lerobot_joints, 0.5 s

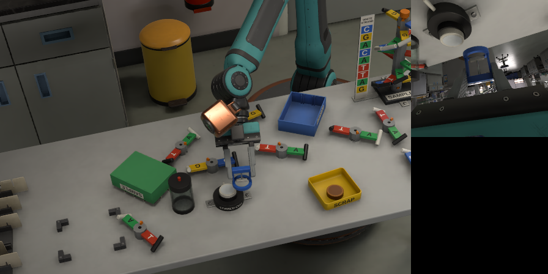R joints 16 4 107 47 32 -63, 816 -126 107, 74 19 -65, -25 97 1, 45. Camera 1972 111 1253, -73 -20 -65, -19 98 -9
{"j1.pos": 16.0, "j2.pos": 3.7, "j3.pos": 107.5, "j4.pos": 47.0, "j5.pos": 32.1, "j6.pos": -62.7, "grip.pos": 41}

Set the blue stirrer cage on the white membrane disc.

{"j1.pos": 21.5, "j2.pos": 6.8, "j3.pos": 107.2, "j4.pos": 56.1, "j5.pos": 40.6, "j6.pos": -80.7, "grip.pos": 37}
